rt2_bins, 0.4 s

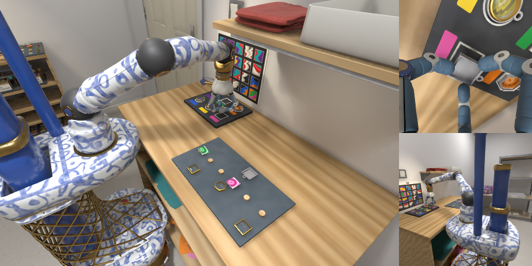R 574 -112 48, 0 0 -100, 100 0 0, 37, tips 0 -24 131, 25 12 133, -25 12 133. Base. Camera 66 -732 556, 42 66 -63, 84 -55 -2

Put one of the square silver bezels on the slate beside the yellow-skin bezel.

0 129 127 112 128 128 131 215 128 128 128 128 128 128 128 128 128 128 128 128
